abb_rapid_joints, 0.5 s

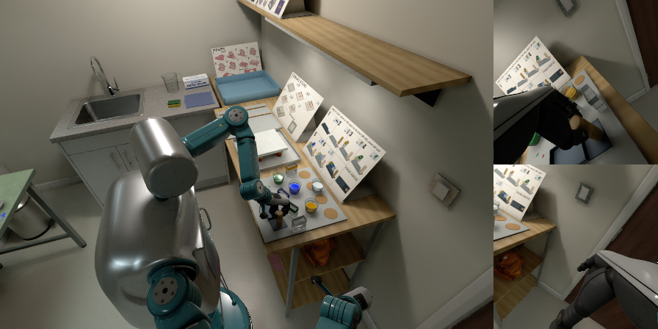R joints 106 73 -110 115 70 -42 55, 494 -293 1027, 0 28 -96, 100 2 0, 71, tips 15 -12 123, 16 105 124, 6 43 74. L joints 111 21 -121 125 52 -79 123, 431 86 987, 2 1 -100, -99 -17 -2, 19, tips 15 -28 124, 20 -63 125, 3 -60 125. Torso joints 352. Base. Camera 183 -503 1832, 16 73 -66, 96 -26 -6
T_ROB_R: MoveAbsJ [105.6,73.2,-110.3,114.6,69.8,-42.5,54.7], vmax, fine, tool0;
T_ROB_R: g_MoveTo 71.2;
T_ROB_R: Set_thumb [15.4,-11.9,123.1];
T_ROB_R: Set_index [15.8,105.3,123.9];
T_ROB_R: Set_middle [5.9,43.3,74.2];
T_ROB_L: MoveAbsJ [111.2,21.0,-121.3,124.9,51.8,-78.7,123.1], vmax, fine, tool0;
T_ROB_L: g_MoveTo 18.7;
T_ROB_L: Set_thumb [14.8,-27.9,123.9];
T_ROB_L: Set_index [20.3,-63.1,125.1];
T_ROB_L: Set_middle [3.1,-60.2,124.8];
Set_torso [352.0];
Set_base [0.0,0.0,0.0];

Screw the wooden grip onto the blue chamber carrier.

T_ROB_R: MoveAbsJ [105.4,73.0,-110.4,114.3,69.8,-42.2,54.5], vmax, fine, tool0;
T_ROB_R: g_MoveTo 70.7;
T_ROB_R: Set_thumb [15.2,-11.9,123.3];
T_ROB_R: Set_index [15.5,104.7,124.0];
T_ROB_R: Set_middle [5.9,43.3,74.1];
T_ROB_L: MoveAbsJ [120.3,33.1,-136.5,121.2,49.9,-24.5,63.4], vmax, fine, tool0;
T_ROB_L: g_MoveTo 3.7;
T_ROB_L: Set_thumb [18.6,-56.6,112.9];
T_ROB_L: Set_index [20.2,-43.2,117.1];
T_ROB_L: Set_middle [4.0,-51.7,121.6];
Set_torso [353.1];
Set_base [0.0,0.1,0.0];
